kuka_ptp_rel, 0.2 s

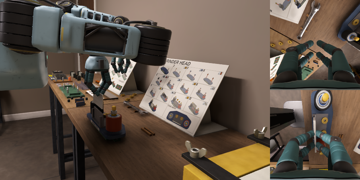R joints 83 19 -82 123 -93 99 -77, 302 1 156, 1 0 -100, 100 -1 1, 0, tips 19 -7 130, 19 7 131, -19 8 130, -19 -6 130. L joints 127 41 -126 100 -65 77 -100, 483 200 207, 0 0 -100, -84 -55 0, 7, tips 19 12 131, 19 -11 131, -19 -11 131, -19 11 131. Torso joints 735. Base. Camera 62 -745 334, 46 86 -21, 88 -47 3

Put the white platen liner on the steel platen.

R: PTP_REL {A1 0.01, A2 -0.03, A3 0.00, A4 0.03, A5 0.00, A6 0.01, A7 0.06}
L: PTP_REL {A1 0.04, A2 0.06, A3 -0.01, A4 0.08, A5 -0.02, A6 0.00, A7 0.03}
